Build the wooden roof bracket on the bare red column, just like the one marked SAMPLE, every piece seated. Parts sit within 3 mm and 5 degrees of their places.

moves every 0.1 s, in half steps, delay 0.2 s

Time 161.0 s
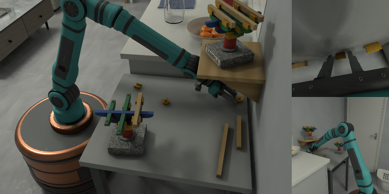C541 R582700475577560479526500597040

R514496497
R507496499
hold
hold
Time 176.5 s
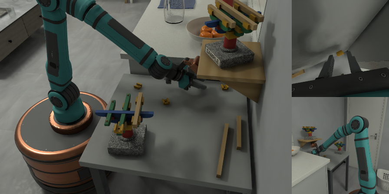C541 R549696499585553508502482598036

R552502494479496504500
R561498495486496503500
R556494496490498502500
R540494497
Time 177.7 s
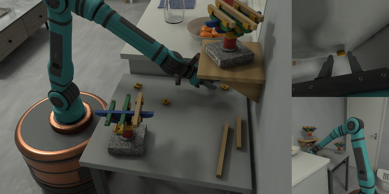C541 R562698497582557501499500600039

R537510500
R532508501
R522504500
R514502502
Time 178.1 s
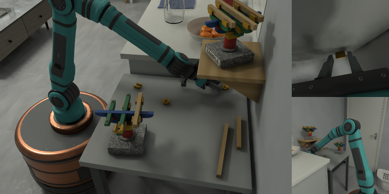C541 R568700497582557501499500600039

hold
hold
hold
R499498502500498500461
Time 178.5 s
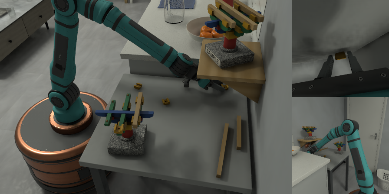C541 R571701497582557501499500600039

hold
hold
hold
R497496501
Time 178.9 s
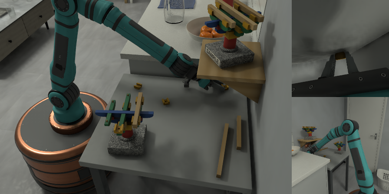C541 R571701497582557501498500600027

R496494500
R489490500
R474486500
R462482501
R465486500
hold
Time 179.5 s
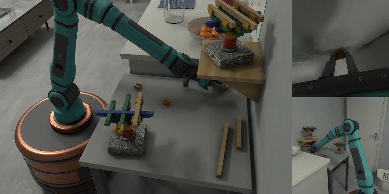C541 R570700497582557501498500600027

hold
R497498501
hold
hold
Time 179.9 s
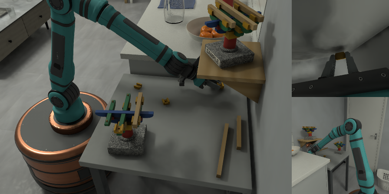C541 R565698497582557501498500600027

R478496500
R456494497
R425490492501502498500
R404486485502502496500
R387478474502504496500
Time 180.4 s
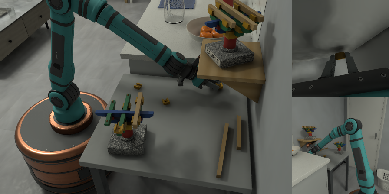C541 R563698497582557501498500600027

R378466459500504496500
R377450446499504497500
R382436435498504499500
R391426428500506500500
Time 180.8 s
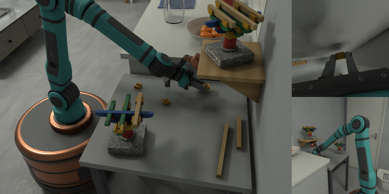C541 R547695493584555500500499600027

R398418422499506502500
R403414420499506502500
R407410417499506502500
R408412415499506502500
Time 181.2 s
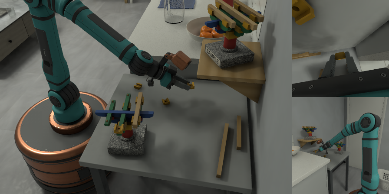C541 R528684482584554498502500600027

R408412414497506501500
R407414411497506501500
R408416409
R407422406497504501500
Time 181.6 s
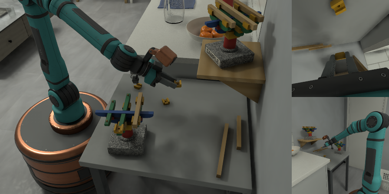C541 R511669467584555495506500600027

R406428404497504501500
R402440402499504502500
R399448401499504502500
R394462401
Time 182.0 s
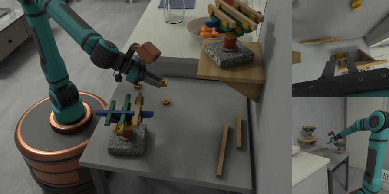C541 R496657452583555493508501600027

R391472399499504502500
R388484400
R385494402
R385502403501502503500
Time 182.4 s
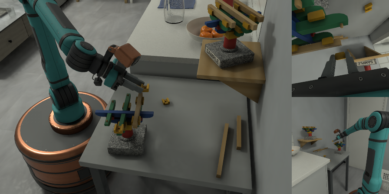C541 R479651436583556492509501600027

R387510409
R399512420
R415516434500502500500
R441522454
